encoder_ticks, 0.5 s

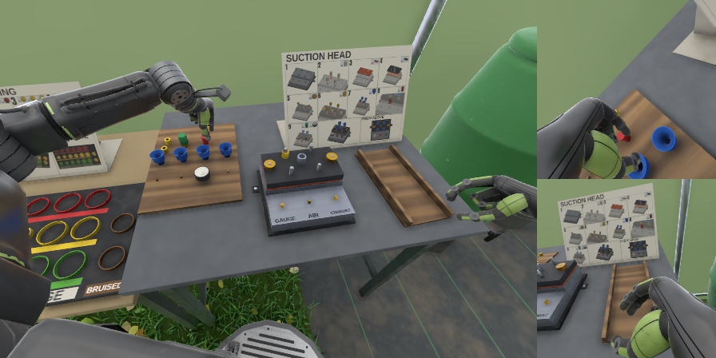R joints 2 61 12 98 -76 66 -170, 445 -351 105, -4 72 -70, 100 8 2, 37, tips 15 21 124, 23 73 125, 7 73 125, -10 40 66, -21 39 59. L joints 89 52 -88 91 61 -66 52, 597 284 106, -1 0 -100, -99 -12 1, 15, tips 15 -26 124, 15 -69 125, 6 -44 74, -10 -40 66, -22 -39 59. Torso joints 364. Base. Head 10 49. Camera 99 13 509, 65 12 -75, 18 -98 0
2073,2746,2184,3168,1180,2800,112,37,15,21,124,23,73,125,7,73,125,-10,40,66,-21,39,59,3060,2638,1042,3084,2745,1293,2639,15,15,-26,124,15,-69,125,6,-44,74,-10,-40,66,-22,-39,59,364,0,0,2048,2166,2604

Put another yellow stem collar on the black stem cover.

2074,2748,2184,3169,1181,2801,115,37,15,21,124,23,73,125,7,73,125,-10,40,66,-22,39,59,3056,2637,1026,2996,2686,1229,2796,15,15,-26,124,15,-68,125,6,-44,74,-10,-40,65,-21,-39,59,361,0,0,2048,2165,2604
